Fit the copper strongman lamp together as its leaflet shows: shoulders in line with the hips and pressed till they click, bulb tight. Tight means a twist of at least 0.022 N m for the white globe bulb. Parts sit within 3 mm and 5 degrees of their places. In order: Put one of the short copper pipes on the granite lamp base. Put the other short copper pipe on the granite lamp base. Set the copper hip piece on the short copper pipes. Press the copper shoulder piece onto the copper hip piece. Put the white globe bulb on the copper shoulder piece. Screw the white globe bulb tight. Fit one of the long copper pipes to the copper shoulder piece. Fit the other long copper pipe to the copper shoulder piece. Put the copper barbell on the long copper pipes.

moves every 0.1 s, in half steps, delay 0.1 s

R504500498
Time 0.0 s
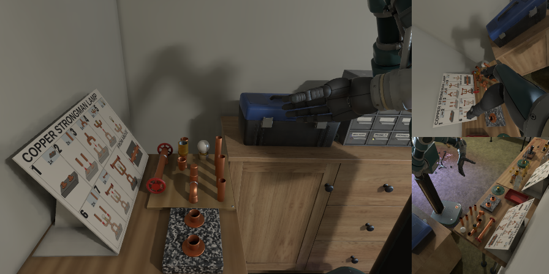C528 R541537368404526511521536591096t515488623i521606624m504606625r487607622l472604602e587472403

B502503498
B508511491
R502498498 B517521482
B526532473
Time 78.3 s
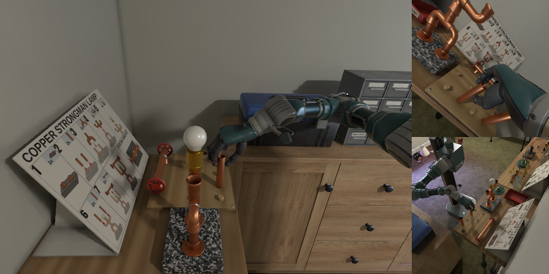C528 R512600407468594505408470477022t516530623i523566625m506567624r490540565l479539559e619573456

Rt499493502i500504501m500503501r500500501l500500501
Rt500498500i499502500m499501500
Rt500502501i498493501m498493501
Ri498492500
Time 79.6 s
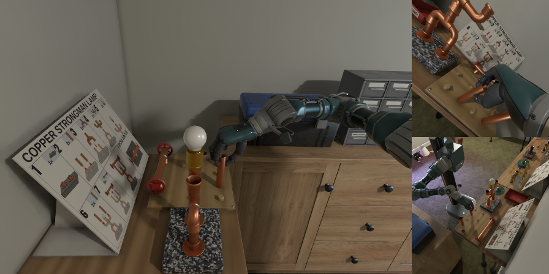C528 R512600407468594505408470477016t514528624i520560625m504559625r490540566l479539560e619573456

R501478497
R501452497
R501420497
R501400497
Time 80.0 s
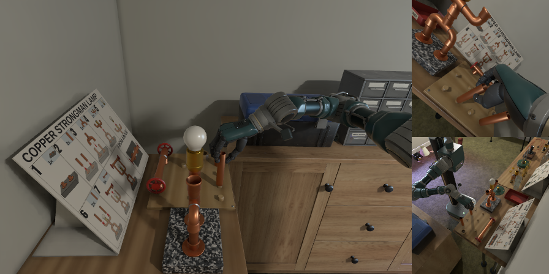C528 R512596407468594505408470477015t515529624i520560625m504559625r490540566l479539560e618572456

R501388497
R501384497
R501382497
R501382497
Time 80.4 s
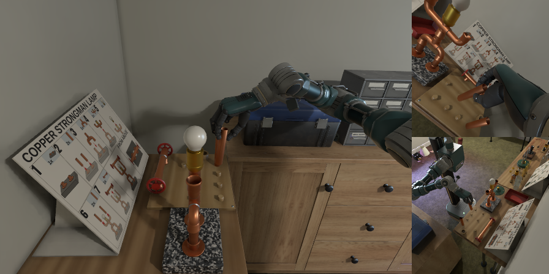C528 R512575407467594506408470476015t515529624i520560625m504559625r490540566l479539560e612566456

R503382497
R503382497
R500384487
R495390472e459428484
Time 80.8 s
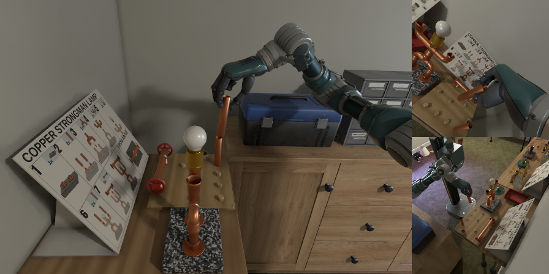C528 R512548407468594505408470477015t515529624i520560625m504559625r490540566l479539560e602553455

R491404446500498500500e459420477
R486418423
R482442403500496500500
R477460394501496502500
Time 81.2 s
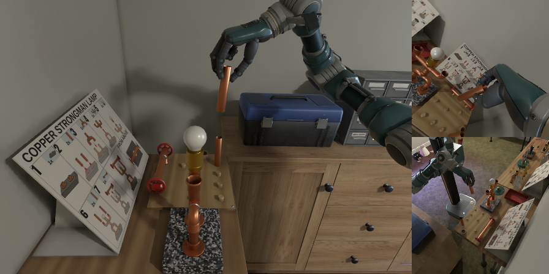C528 R509530395468595505408470476015t515529624i520560625m504559625r490540566l479539560e592536449

R476472392501494502500e454436456
R477472390499494503500e457436451
R479472389498496501500e455438445
R479474387498496501500e453442437
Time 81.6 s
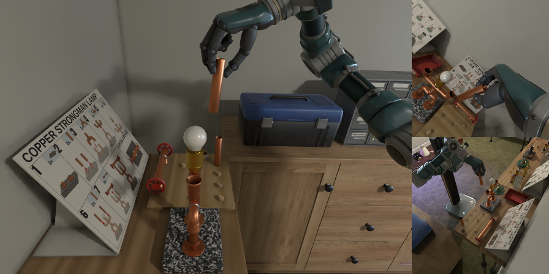C528 R504525376467594504409470472015t515529624i520560625m504559625r490540566l479539560e584525441

R477476388500494500500e453446433
R477482390e457452432
R479504395501496502500e459466438
R483536407501496502500e461484451
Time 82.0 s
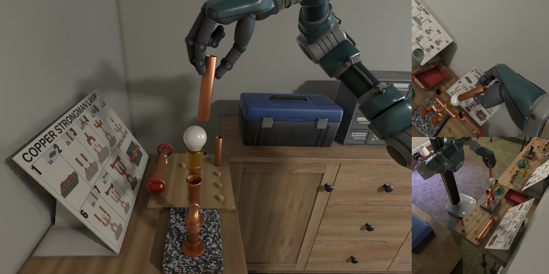C528 R499520354468595503410470469015t515529624i520560625m504559625r490540566l479539560e575513427

R488568435e470508478
R495582464498498501500e479522500
R500574487e489524512
R503550497
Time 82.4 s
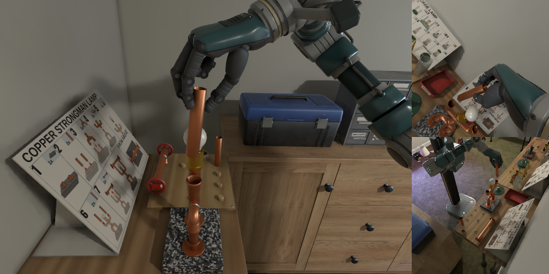C528 R495534339467595502410470468015t515529624i520560625m504559625r490540566l479539560e568514421

R504524499
R503508497
hold
hold
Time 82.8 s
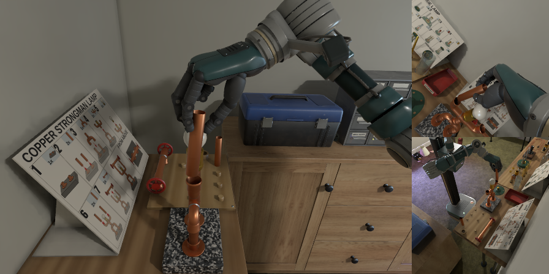C528 R496539340467594502410470468015t515529624i520560625m504559625r490540566l479539560e567515422

hold
R498504494506500492500
R493512492512500484500
R493518492510500486500
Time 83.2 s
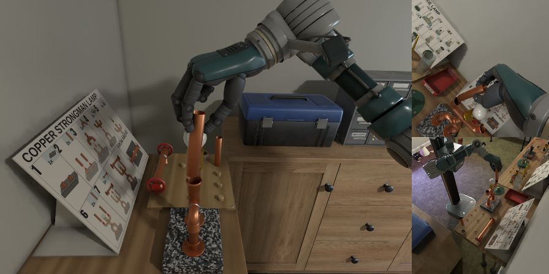C528 R495540339471596504409473467015t515529624i520560625m504559625r490540566l479539560e566514420

R499520496506500492500
R502522499
R504522499
R503522497
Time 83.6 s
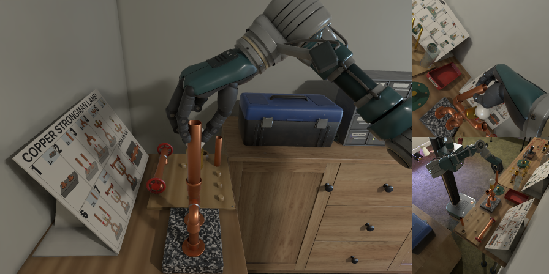C528 R494544339476597507408480466015t515529624i520560625m504559625r490540566l479539560e564515419

R503518497
R503512497
hold
hold
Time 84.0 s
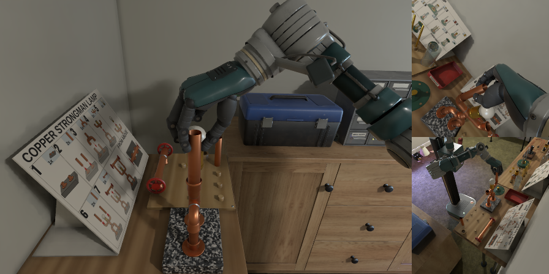C528 R495547339476597507408480466015t515529624i520560625m504560625r490540566l479539560e564516419

R502500499t500501500i501500500m500500501
Rt501500500i500499500m500499500
R502498499t500499500i500501500m500501500
R501494497t500499500i499501500m500502499
R501476497t500498500i499502500m500503500
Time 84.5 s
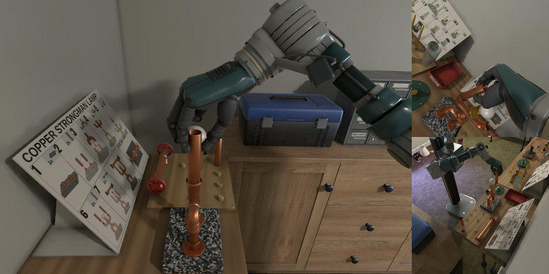C528 R495547339476597507408480466018t515528624i521561626m504560625r490540566l479539560e564516419

R503454501t500497500i499502500m500503500e511482494
R508432518501504502500t500492500i501510500m500510500
R511430541501508502500i502510500m501510500
R516470568499514503500t500496500i503508500m502508500
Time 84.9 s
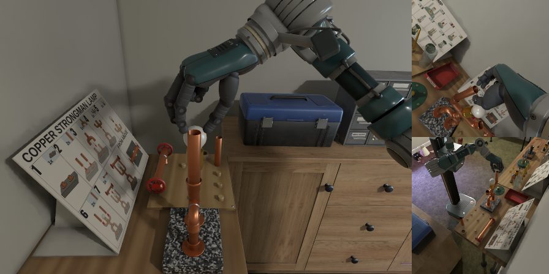C528 R495538341476597508408479468030t515522624i520568626m504568625r490540566l479539560e566513419

R516520589499516503500
R517552600499518504500i502501500e540546573
R517558600501518504500e543550570
R520558596501520502500e544554566
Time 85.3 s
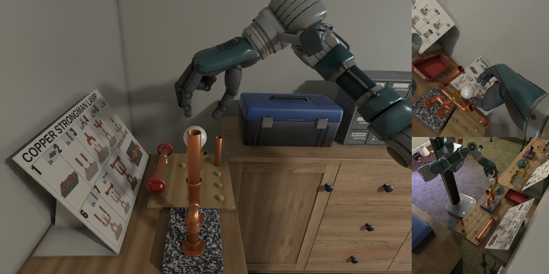C528 R498541360474596510405477478038t515520624i523573626m506573625r490540566l479539560e573518430

R518558595501520502500e545560563
R518558597501518502500
R518558597501518502500
R518560597501518502500
